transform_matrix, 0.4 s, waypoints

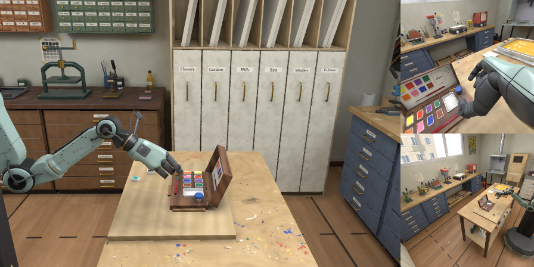R 123 -608 180, 43 -50 -75, -76 -65 0, 39, tips 20 16 139, 20 96 140, 8 52 89, -13 48 80. Base. Camera -943 -662 713, 94 -4 -35, -4 -100 1
matrix: 0.487 -0.760 0.431 0.123 -0.570 -0.650 -0.502 -0.608 0.662 -0.001 -0.750 0.180; gripper: 0.039; thumb: 0.020 0.016 0.139; index: 0.020 0.096 0.140; middle: 0.008 0.052 0.089; ring: -0.013 0.048 0.080
base: 0.000 0.000 0.000

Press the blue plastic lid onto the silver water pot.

done
